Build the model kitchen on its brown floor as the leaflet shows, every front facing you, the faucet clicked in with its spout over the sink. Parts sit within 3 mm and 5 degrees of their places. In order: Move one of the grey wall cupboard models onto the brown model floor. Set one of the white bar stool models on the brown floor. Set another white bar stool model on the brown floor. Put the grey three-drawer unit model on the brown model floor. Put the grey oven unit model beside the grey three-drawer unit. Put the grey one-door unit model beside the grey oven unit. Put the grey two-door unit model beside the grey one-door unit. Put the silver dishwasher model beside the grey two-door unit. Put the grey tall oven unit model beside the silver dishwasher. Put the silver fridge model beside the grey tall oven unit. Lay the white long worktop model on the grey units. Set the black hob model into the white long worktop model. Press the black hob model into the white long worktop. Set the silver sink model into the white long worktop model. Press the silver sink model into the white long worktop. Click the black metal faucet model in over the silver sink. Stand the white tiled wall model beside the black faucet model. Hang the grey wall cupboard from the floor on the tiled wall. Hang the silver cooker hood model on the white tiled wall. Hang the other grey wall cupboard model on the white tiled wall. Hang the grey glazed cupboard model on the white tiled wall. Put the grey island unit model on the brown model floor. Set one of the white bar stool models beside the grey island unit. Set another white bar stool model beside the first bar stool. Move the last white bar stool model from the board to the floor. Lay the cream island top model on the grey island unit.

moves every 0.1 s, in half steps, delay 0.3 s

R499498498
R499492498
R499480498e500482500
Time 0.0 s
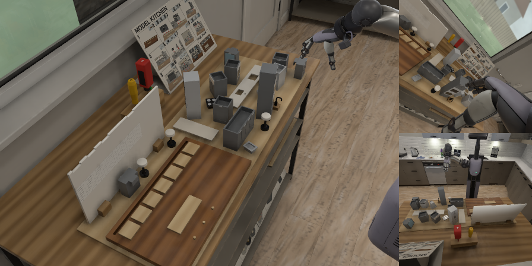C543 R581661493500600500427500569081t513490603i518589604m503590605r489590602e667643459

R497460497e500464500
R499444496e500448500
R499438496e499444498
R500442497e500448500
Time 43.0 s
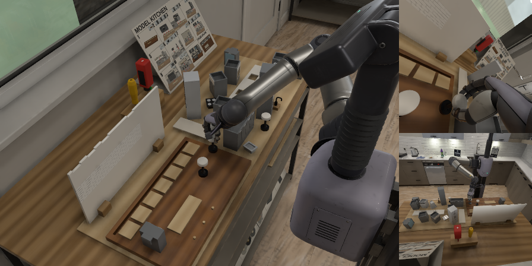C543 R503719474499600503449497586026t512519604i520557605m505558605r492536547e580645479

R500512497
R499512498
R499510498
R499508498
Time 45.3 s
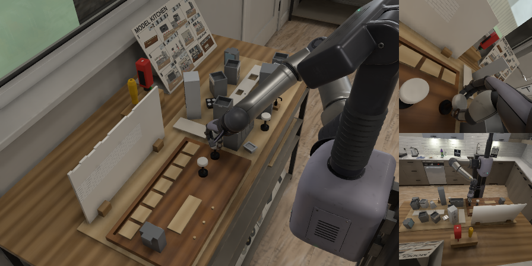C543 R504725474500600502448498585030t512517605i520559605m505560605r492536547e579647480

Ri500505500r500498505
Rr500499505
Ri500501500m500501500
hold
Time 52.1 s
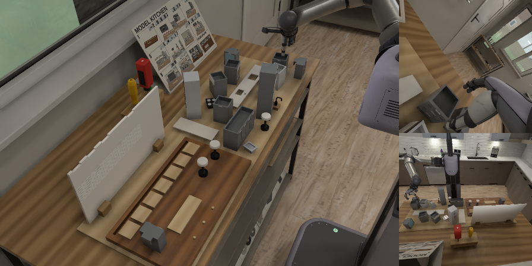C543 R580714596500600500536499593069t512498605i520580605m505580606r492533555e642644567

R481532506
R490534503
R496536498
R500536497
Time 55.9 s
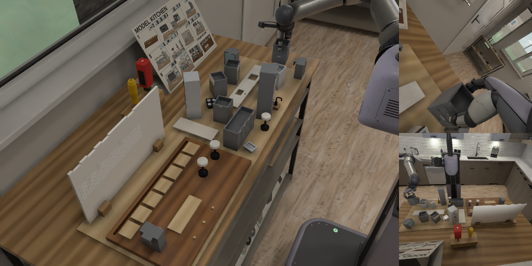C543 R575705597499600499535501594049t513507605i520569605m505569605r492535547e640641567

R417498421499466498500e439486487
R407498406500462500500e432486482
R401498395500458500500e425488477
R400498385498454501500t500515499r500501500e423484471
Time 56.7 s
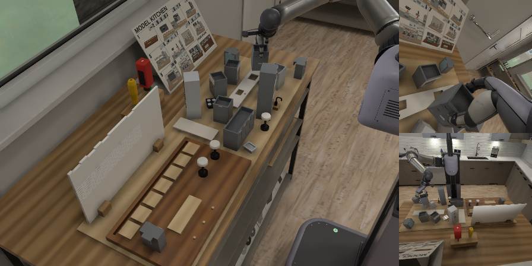C543 R548700570500600499497501600049t513507605i520569605m505569605r492536547e623635561

R429498361500454500500e431496453
R435496359498454501500e437494451
R442498358498454501500e439498450
R450498364498456501500e443500449
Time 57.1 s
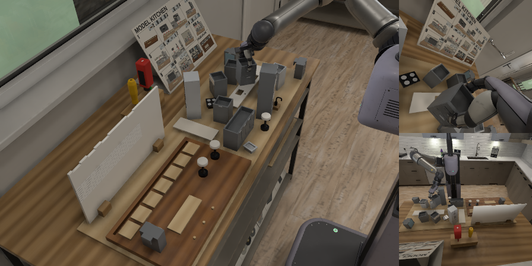C543 R534700548501600499470501595049t513507605i520569605m505569605r492537547e609633555

R456498374500460500500e449502449
R466498398500468500500e459504458
R476500426497478500500e470504468
R488500458498488501500
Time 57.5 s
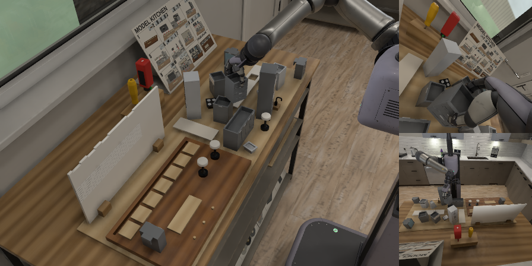C543 R523700524501600499445502583049t512507605i520569605m505569605r492537547e598632546

hold
hold
hold
hold
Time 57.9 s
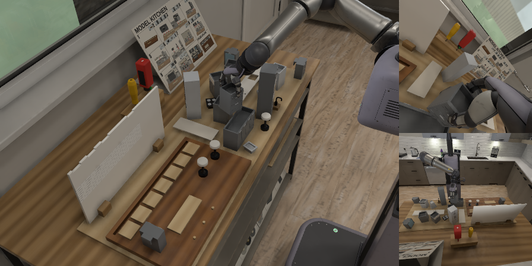C543 R519701512501600498435502576049t512507605i520569605m505569605r492537547e592633539

hold
B500502500
B501509500
B503519500
B505529499
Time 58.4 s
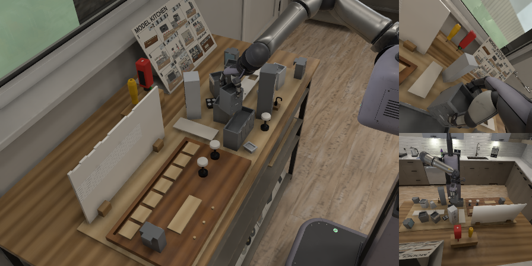C543 R519701512501600498435502576049t512507605i520569605m505569605r492537547e592633539

B506539499
Rt500515498i500494500m500493499 B507548500
B508555500
B509560499
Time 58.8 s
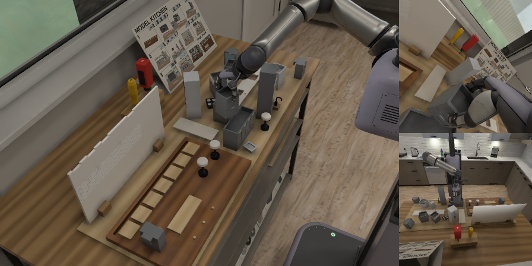C543 R514701505501600498435502576049t512507605i520569605m505569605r492537547e588633533

B509565499
B510569499
B510571499
B511571499
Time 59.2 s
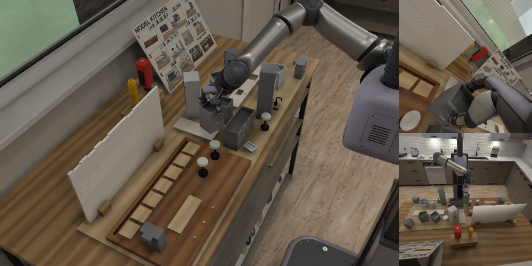C543 R500701486501600498435502576049t512508604i520570605m505569606r492537547e575633516

B510570499
R502498499 B510567499
B509563499
B509557500
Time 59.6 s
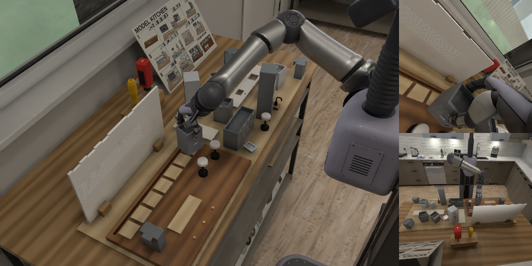C543 R482701463501600498435502576049t512508604i520570605m505569606r492537547e557633493

B507550500
B506542500
B505533499
B504523499
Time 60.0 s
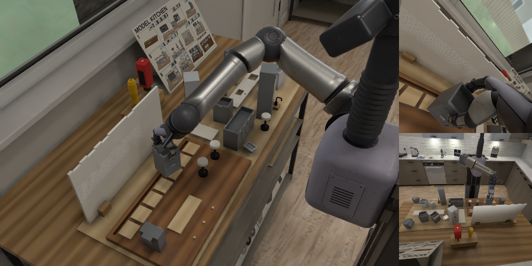C543 R466701442501600499435502576049t512508604i520570605m505569606r492537547e541633471

B502513500
hold
hold
hold
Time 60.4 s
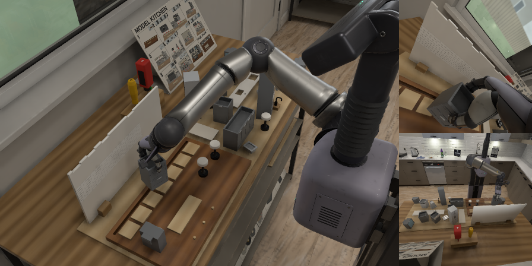C543 R459701432501600499435502576049t512508604i520570605m505569606r492537547e533633460

hold
hold
R491504484500496500500
R483510467500488500500
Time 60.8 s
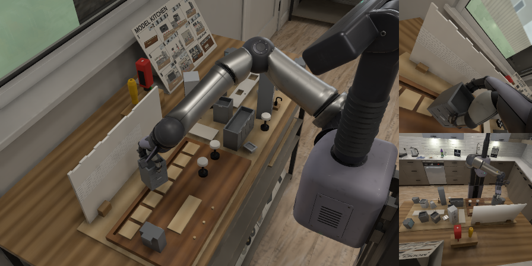C543 R459701432501600498435502576049t512508604i520570605m505569606r492537547e532633459

R468522443500476500500
R455530425500464500500t502515499
R442540407500454500500e454542452
R437544398500450500500
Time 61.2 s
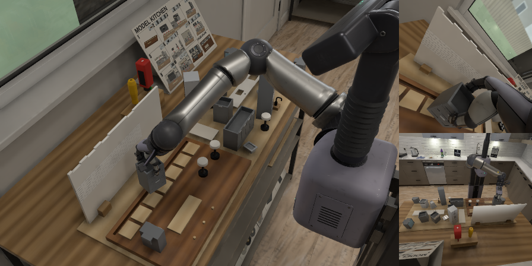C543 R457702429501600498432502573049t512508604i520570605m505569606r492537547e531633457

R439544400500462500500
R445542410501478502500
R460538434
R478534458
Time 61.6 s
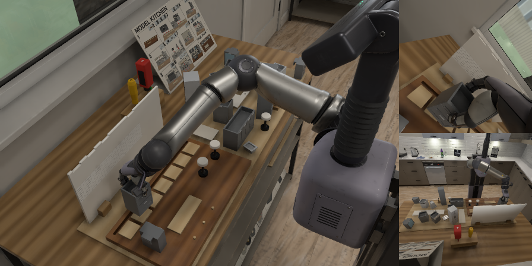C543 R447709414502600499415503553049t513508605i520570605m505569606r492537547e523639449

R491522484498500501500
R499508496
hold
hold
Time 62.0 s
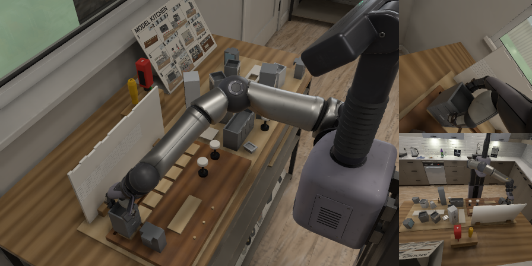C543 R440716403502600499412502548049t513508605i520570605m505569606r492537547e517646438

hold
Rt500515498
hold
hold
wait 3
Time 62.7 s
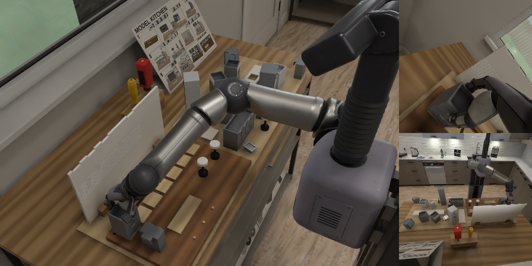C543 R440717403502600499412502548049t513508604i520570606m505569606r492537547e516647437

hold
R504500499503498500500
R506504500
R506506500506496500500e501506504
R506508500
R506508500
R503508500
R502508499
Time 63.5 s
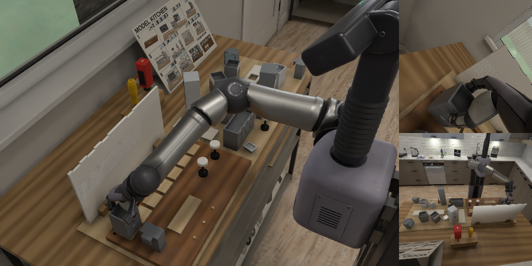C543 R440718403502600500412501547049t513508604i520570606m505569606r492537547e516647437

R502508499
R502508499
R502506499t499514499m499492498
R500504500
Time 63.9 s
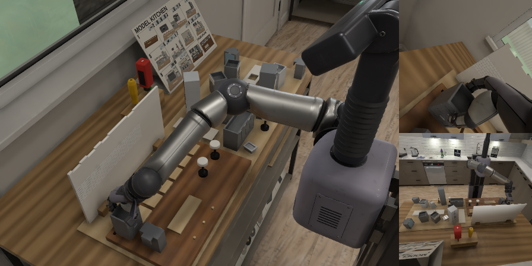C543 R441720403502600501411501546049t513508604i520570606m505569606r492537547e516648438

R500502500
R500502500
R502504499
hold
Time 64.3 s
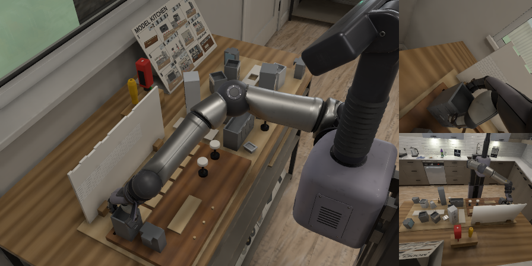C543 R441721403502600501411501546049t512508604i520570606m505569605r492537547e516649437

hold
hold
hold
hold
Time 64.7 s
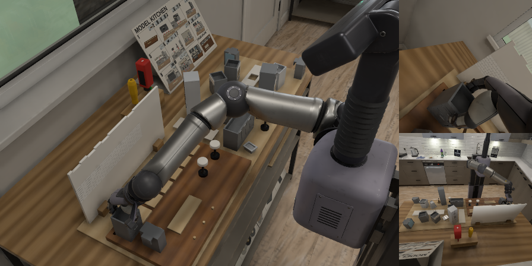C543 R441722403502600501411501546049t512507604i520569605m505569605r492537547e516650437

hold
Rt500508500i500497500m500496500
Rt500499500i500499500m500499500
Rt500499500i500502500m500501500
Rt500497500i500503500m500503500
Rt500497500i500504500m500504500
Rt500494500i500506500m500507500r500499502
Rt500496500i500505500r500498505
Rt500498500r500498506
Rr500499505
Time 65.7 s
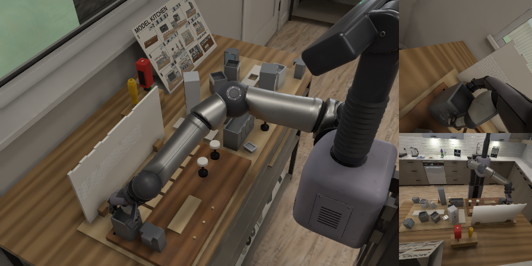C543 R441722404502600501411501546055t512504604i520572606m505572605r492537547e516650437

Rr500499504
hold
hold
R502478499
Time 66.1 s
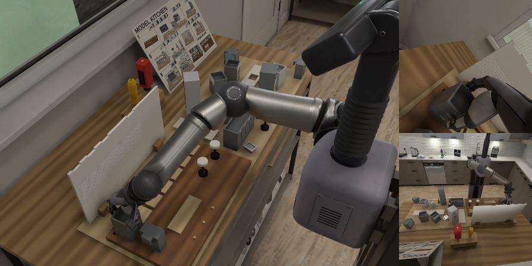C543 R441722404502600501411501546064t512500604i520577606m505577605r492534553e516650437

R502458499
R500442500
R502444499
R502460499
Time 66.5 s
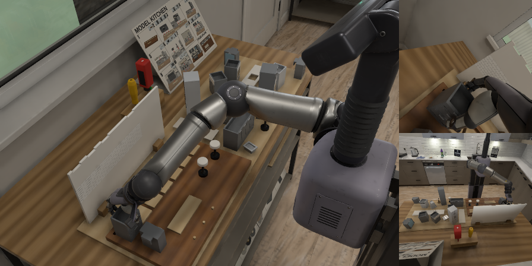C543 R441720404502600501411501546064t512500604i520577606m505577605r492534555e516649437

hold
hold
hold
B500499500
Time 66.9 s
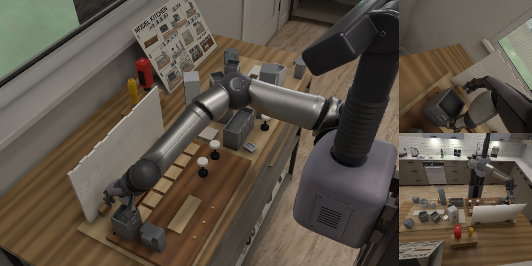C543 R441712404502600501411501546064t512500604i520577606m505577605r492534555e517644438

B500493500
B500481500
B500467501
B500455501
B500445501
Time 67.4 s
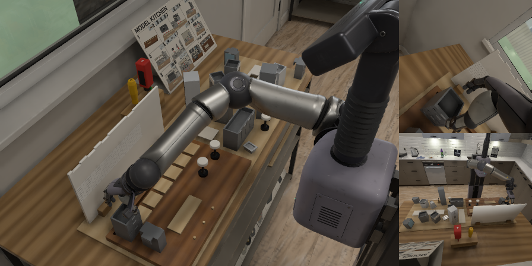C543 R441712404502600502411501546064t512500604i520577606m505577605r492534555e518644439

B500438501
B500435501
B500435501
B500438501
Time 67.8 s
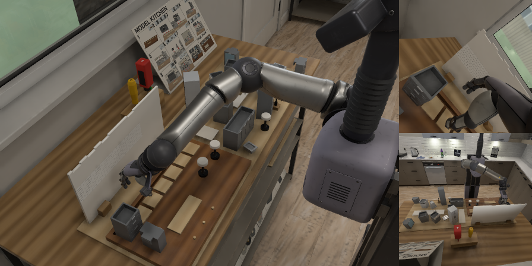C543 R451712422502600501411501546064t512500604i520577606m505577605r492534555e526644454

B500444501
B499453501
B499464501
B500477501
